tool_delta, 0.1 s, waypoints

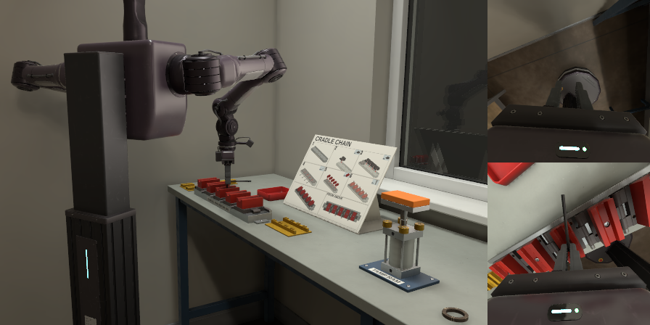R -61 372 1715, 1 100 0, 8 -1 -100, 4. L -516 330 1766, 0 100 0, 100 0 8, 26. Base. Camera 471, 0 17 98, 100 0 0

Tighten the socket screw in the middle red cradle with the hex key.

R500498500500500425496 L500500500499499500500 B500500500
